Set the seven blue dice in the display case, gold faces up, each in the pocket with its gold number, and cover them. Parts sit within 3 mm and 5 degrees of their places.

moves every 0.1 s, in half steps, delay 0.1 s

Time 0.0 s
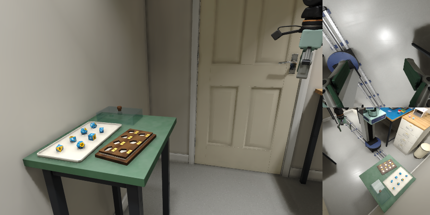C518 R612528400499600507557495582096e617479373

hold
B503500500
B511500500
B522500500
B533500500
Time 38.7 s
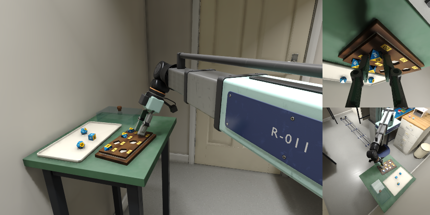C518 R480577412456588482540500408027e513527399

R496474501500502500500
R476466500500514502500
R449468498500526502503
R415478498499544504500
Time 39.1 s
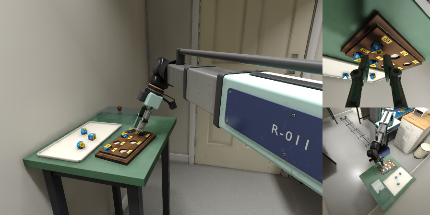C518 R476572412455588485533501406027e510523397

R387486501499556506500
R368496502499562508500
R362502501499564508500
R374508501499560506500
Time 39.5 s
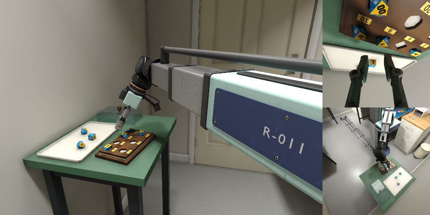C518 R455571412449586501499501400030e495523389

R392512500499554506500
R423514501501538504500
R451516500
R476512500
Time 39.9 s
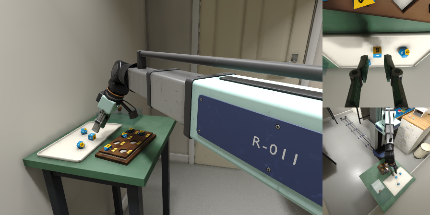C518 R440573412449585514474500403030e482525383

R490506500
hold
hold
R498514500
R494528501
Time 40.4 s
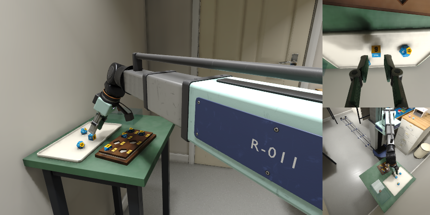C518 R439574412449585514474500404030e481526383

R492536503
R492534503
R496526501
R498516500
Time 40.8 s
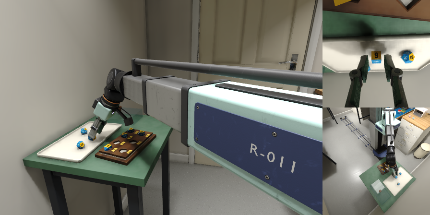C518 R438579412449585514474500404030e480531383

R498508500
R498504500500500502481
hold
hold
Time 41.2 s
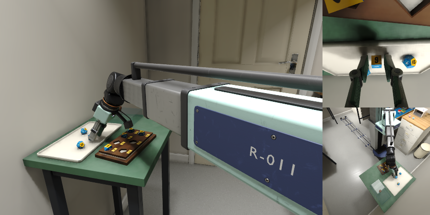C518 R437581412449585514474500404030e480532383

hold
hold
hold
R500498500
R500486500
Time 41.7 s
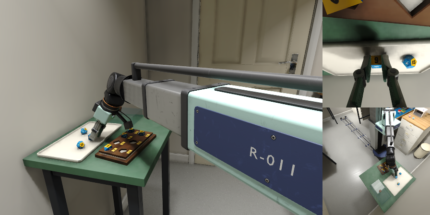C518 R437581412448584514474500404019e480532383

R500474500498502498500
R502472498485512496500
R502478498471526495500
R507482495454542494500
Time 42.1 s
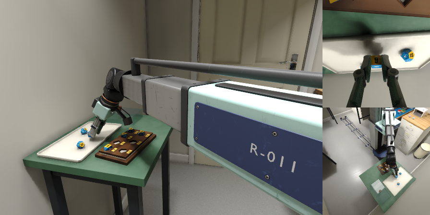C518 R437577412451586511468493406019e479528385

R513482492443552489500
R522480486433560489500
R530480483429566488500
R539484479425568486500
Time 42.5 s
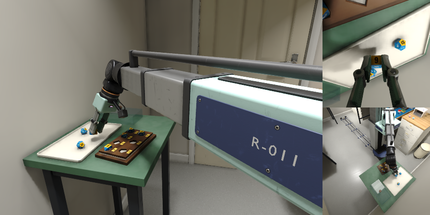C518 R441574410457590494438465430019e478523392

R545486476425568486500
R548488474425568486500
R552490473425568486500
R552492473425568486500
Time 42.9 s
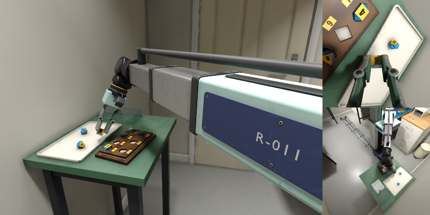C518 R449571406457586472415451481019e485524400

R551496477425568488500
R549500478425568488500
R545502480425568486500
R542504485427568486500
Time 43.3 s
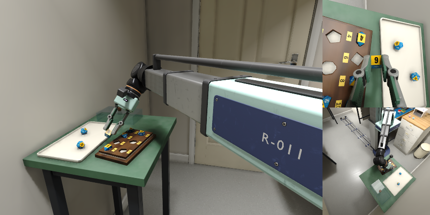C518 R457571402447572455416461537019e497530404

R534508488429564488500
R525508492437558488500
R515510495446548491500
R508506499460536493500
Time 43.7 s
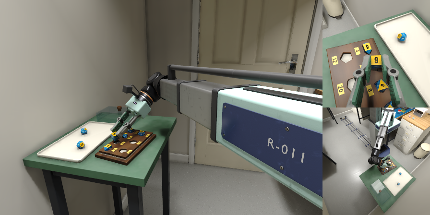C518 R462572400435558451434489575019e508538404

R504506501473524496500
hold
R500502500494506499500
hold
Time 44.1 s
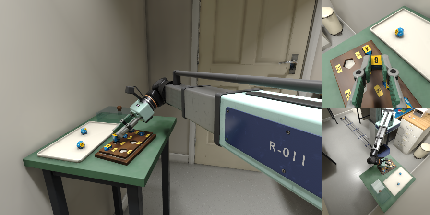C518 R463573400430553451443500582019e511541404

hold
hold
R500504502502500500500
R500508502
R500514502
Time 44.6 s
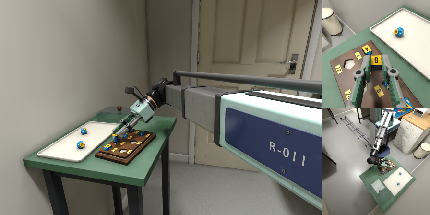C518 R463574400430553452443500582019e511541404

R498516500
R498516500
R498514498
R500510500
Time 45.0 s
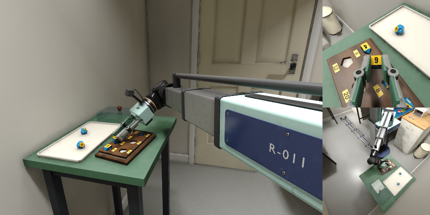C518 R463576400430553452443500582019e510544404

R500506500500500500510
R502502500500500500505
hold
hold
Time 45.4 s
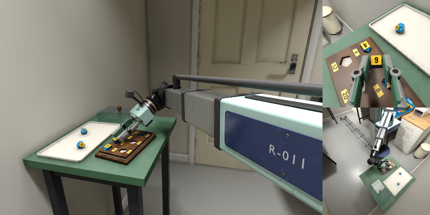C518 R463577400430553452443500582025e510544404

R500500500
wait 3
R500486500
R500474500500502498500
R498472498500514488500
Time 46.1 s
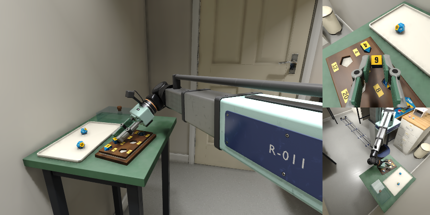C518 R463576400430553452443500582024e510542404

R493478497498530476513
R481482495498550466500
R468482493501566459500
R448486491505580461500
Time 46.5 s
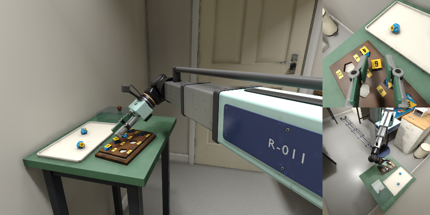C518 R461572400431563465461508592037e508533394

R431488487508588466500
R414494486514594477500
R406500483521596492500
R404506484526594510500
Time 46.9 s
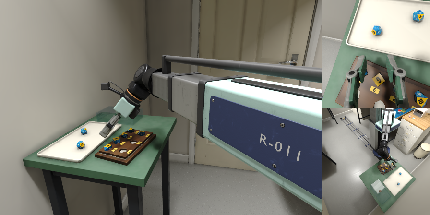C518 R449571398437577504514506599037e495527370

R410512483531586525500
R431514485531570537500
R451514488527552542500
R474512492520534537500
